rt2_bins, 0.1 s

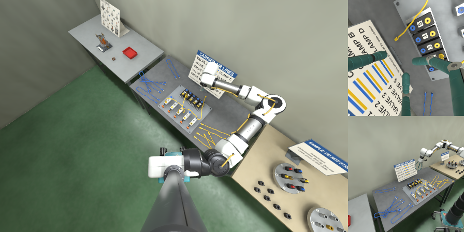R 614 -289 288, 24 -13 -96, 21 98 -8, 45, tips 0 -47 199, 17 10 199, -17 10 199. Base. Head -2 69. Camera 32 -11 1143, 36 -1 -93, -4 -100 0

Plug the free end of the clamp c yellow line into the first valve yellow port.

0 131 123 128 124 126 141 190 128 128 128 128 128 128 128 128 128 128 128 128 128 128
